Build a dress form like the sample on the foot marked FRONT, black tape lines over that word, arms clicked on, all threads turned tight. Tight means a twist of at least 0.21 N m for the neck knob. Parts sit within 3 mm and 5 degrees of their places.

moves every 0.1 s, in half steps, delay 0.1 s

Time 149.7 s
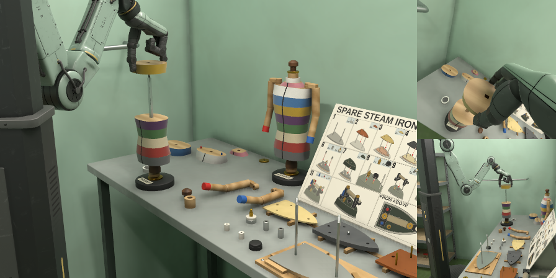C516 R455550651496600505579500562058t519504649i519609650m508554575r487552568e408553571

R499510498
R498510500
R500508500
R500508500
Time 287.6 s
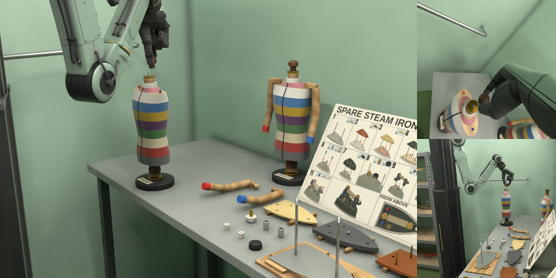C516 R457546655500600500513500599014t519532649i521576650m508554576r486551567e429549570

hold
Rt502511497i501490497
hold
hold
hold
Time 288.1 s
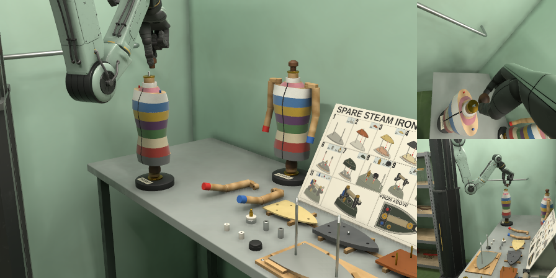C516 R457547655500600500513500599013t519532648i521576650m508554576r486551567e429549570

hold
R494500490
R488502483500500498500
R488504483
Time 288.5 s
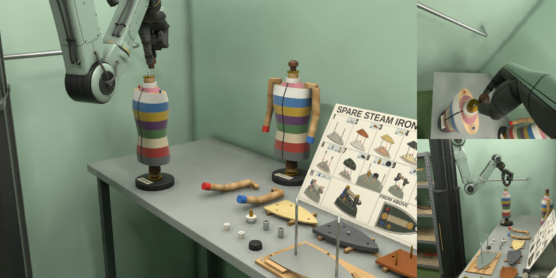C516 R456547653500600500513500599013t519532648i521576650m508554576r486551567e428549568

R491506487
hold
R500502500
hold
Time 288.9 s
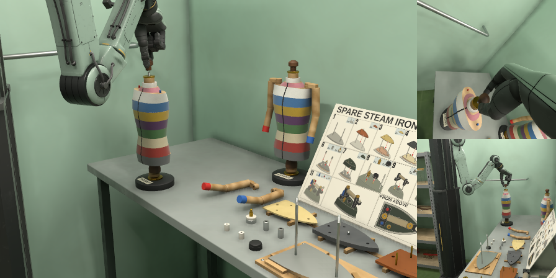C516 R455548652501600500513500599013t519532648i521576650m508554576r486551567e427549566

hold
R500500500
R500504500
R500506500
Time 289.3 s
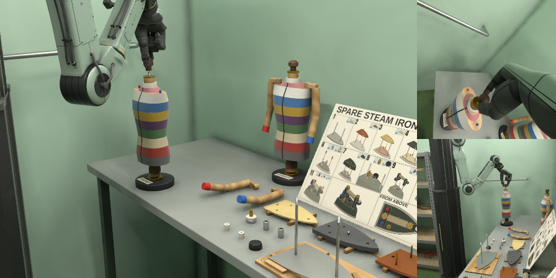C516 R455548652501600500513500599013t519532648i521576650m508554576r486551567e427549566

R500508500
R500508500
R500506500
R500506500
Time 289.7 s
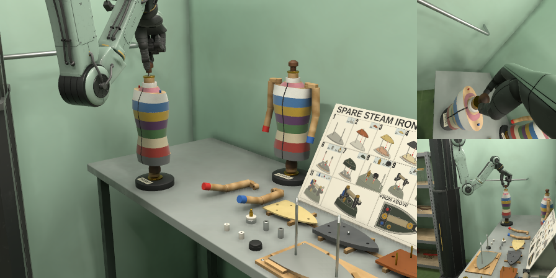C516 R455550652501600500512500599013t519532648i521576650m508554576r486551567e426550564

R500508500
R500508500
R500506500
R500506500
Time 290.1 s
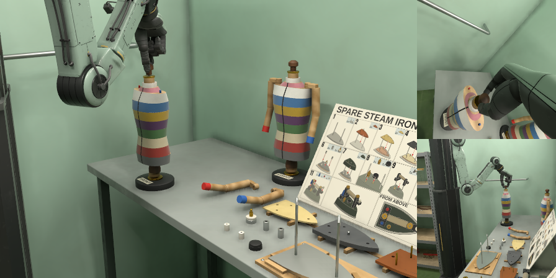C516 R455551652501600500513500599013t519532648i521576650m508554576r486551567e425550563

R500500500
hold
hold
hold
